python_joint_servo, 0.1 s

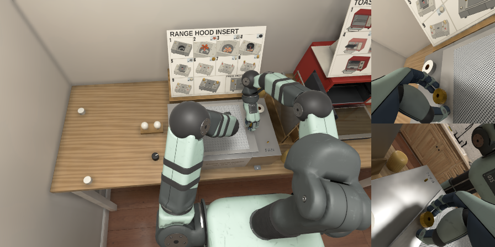R joints 127 -7 6 75 -31 -88 -148, 465 -122 145, 0 2 -100, -99 -13 -1, 35, tips 12 15 105, 20 63 105, 6 63 106, -8 34 56. L joints 143 -6 41 118 57 -11 57, 459 117 148, 0 0 -100, -73 -68 0, 36, tips 13 -15 104, 20 -63 105, 6 -63 105, -8 -34 55. Torso joints 742. Base. Camera 24 198 975, 48 -5 -87, -8 -100 1
right.servo_j([2.210, -0.114, 0.100, 1.301, -0.546, -1.534, -2.580])
right.gripper.move(0.035)
right.move_thumb(0.012, 0.015, 0.105)
right.move_index(0.020, 0.063, 0.105)
right.move_middle(0.006, 0.063, 0.106)
right.move_ring(-0.008, 0.034, 0.056)
left.servo_j([2.504, -0.099, 0.719, 2.061, 0.997, -0.190, 0.999])
left.gripper.move(0.036)
left.move_thumb(0.013, -0.015, 0.104)
left.move_index(0.020, -0.063, 0.105)
left.move_middle(0.006, -0.063, 0.105)
left.move_ring(-0.008, -0.034, 0.055)
torso.move(0.742)
base.move(0.000, 0.000, 0.000)

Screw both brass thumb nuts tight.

right.servo_j([2.211, -0.108, 0.103, 1.304, -0.543, -1.532, -2.574])
right.gripper.move(0.031)
right.move_thumb(0.012, 0.018, 0.105)
right.move_index(0.020, 0.060, 0.105)
right.move_middle(0.006, 0.060, 0.106)
left.servo_j([2.505, -0.097, 0.718, 2.062, 0.994, -0.187, 0.993])
left.gripper.move(0.033)
left.move_thumb(0.013, -0.017, 0.104)
left.move_index(0.020, -0.060, 0.105)
left.move_middle(0.006, -0.061, 0.105)
